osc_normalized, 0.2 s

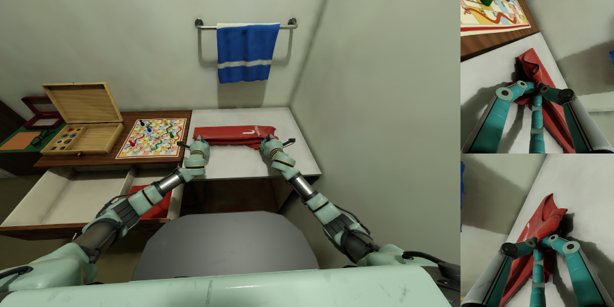R 667 -231 228, 94 0 -34, -34 0 -94, 3, tips 0 -4 146, 10 8 146, -9 8 145. L 675 117 228, 94 1 -34, 34 -1 94, 4, tips 0 6 147, 9 -6 146, -10 -7 147. Base. Head -3 50. Camera 103 -4 803, 64 -3 -77, -5 -100 0

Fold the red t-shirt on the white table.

[-0.042, 0.002, -0.012, 0.000, 0.000, 0.000, 0.37, 0.000, 0.000, 0.000, 0.000, 0.000, 0.000, 0.000, 0.000, 0.000, -0.039, 0.001, -0.014, 0.000, 0.000, 0.000, 0.33, 0.000, 0.000, 0.000, 0.000, 0.000, 0.000, 0.000, 0.000, 0.000, 0.000, 0.000, 0.000, 0.000, 0.000]
